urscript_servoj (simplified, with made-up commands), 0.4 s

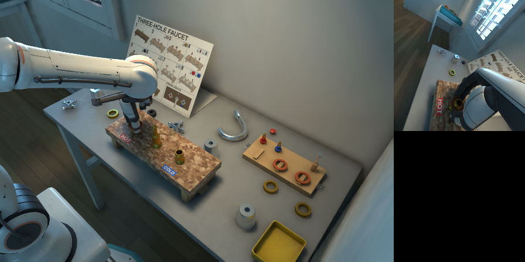R joints 4 -6 126 27 62 -109, 480 104 126, 0 0 -100, 46 89 0, 39, tips 22 35 176, 34 95 178, 9 97 178, -14 61 79, -31 59 72. Torso joints 392. Base. Camera 86 -519 777, 54 47 -70, 66 -76 -1
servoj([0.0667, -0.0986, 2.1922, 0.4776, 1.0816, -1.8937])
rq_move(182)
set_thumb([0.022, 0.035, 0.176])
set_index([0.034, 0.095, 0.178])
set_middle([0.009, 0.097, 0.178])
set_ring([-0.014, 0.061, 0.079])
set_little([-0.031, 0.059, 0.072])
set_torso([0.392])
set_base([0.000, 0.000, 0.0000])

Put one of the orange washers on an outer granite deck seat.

servoj([0.0672, -0.0852, 2.2085, 0.5026, 1.0554, -1.9132])
rq_move(209)
set_thumb([0.023, 0.045, 0.174])
set_index([0.033, 0.089, 0.177])
set_middle([0.009, 0.092, 0.176])
set_ring([-0.015, 0.061, 0.079])
set_little([-0.030, 0.059, 0.073])
set_base([0.000, 0.000, 0.0001])
